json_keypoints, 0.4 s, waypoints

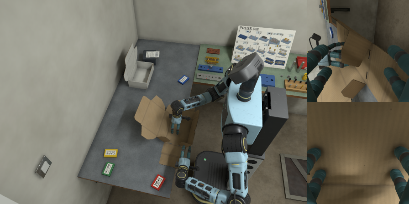R 392 -69 16, 1 0 -100, 0 100 0, 99, tips 18 -58 131, 19 57 131, -19 57 131, -19 -57 131. L 291 159 80, 1 -90 -43, -1 43 -90, 79, tips 19 48 131, 19 -48 131, -19 -47 131, -19 48 131. Base. Camera 249 813 1462, 19 -58 -79, -97 -24 -6
{"right": {"points": [391.2, -69.1, 135.5, 392.4, -128.0, 15.4, 392.0, -9.4, 15.7], "thumb": [18.0, -57.5, 130.8], "index": [18.6, 57.2, 131.2], "middle": [-18.6, 57.1, 131.4], "ring": [-18.6, -57.1, 131.1]}, "left": {"points": [289.3, 267.6, 131.2, 290.1, 180.6, 34.7, 291.4, 137.9, 124.5], "thumb": [18.5, 47.9, 131.2], "index": [18.6, -47.7, 131.2], "middle": [-18.6, -47.4, 130.7], "ring": [-18.6, 48.0, 131.3]}, "base": [0.0, 0.0, 0.000]}

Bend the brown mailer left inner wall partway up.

{"right": {"points": [389.3, -70.6, 125.8, 389.6, -128.7, 5.4, 389.5, -10.9, 6.2], "thumb": [18.5, -57.4, 131.1], "index": [18.6, 56.7, 131.7], "middle": [-18.6, 56.7, 131.6], "ring": [-18.6, -55.9, 131.4]}, "left": {"points": [267.0, 292.2, 85.2, 272.1, 214.1, -18.6, 275.7, 163.7, 67.5], "thumb": [18.6, 48.0, 131.2], "index": [18.6, -48.0, 131.2], "middle": [-18.6, -47.7, 130.7], "ring": [-18.6, 48.1, 131.4]}, "base": [0.0, 0.2, 0.000]}
